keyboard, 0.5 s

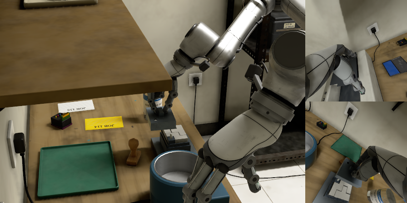R 24 618 1127, -1 100 0, -99 -1 -11, 1, tips 17 38 134, 17 63 135, 7 48 69, -11 46 61. L 109 456 549, 0 100 0, 87 0 49, 104, tips 9 10 133, 25 -112 135, 6 -113 135, -11 -113 131. Base. Camera 773, 0 47 88, 100 0 0

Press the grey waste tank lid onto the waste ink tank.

R> d36 f33 w11 q2 x1
